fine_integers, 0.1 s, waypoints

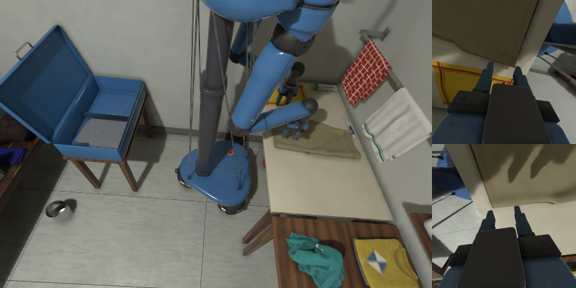R 294 -121 375, -1 5 -100, 100 -6 -1, 44. L 295 116 375, 1 -5 -100, -100 -5 0, 45. Base. Camera -146 -814 1215, 6 58 -81, 99 3 10
29351,-12109,37526,-22589,-21199,-518,4378,29456,11589,37501,22552,-21403,596,4505,0,0,0

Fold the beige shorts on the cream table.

28427,-11143,32133,-22397,-21780,-235,4377,28675,9933,32184,22305,-21957,261,4364,22,-31,9
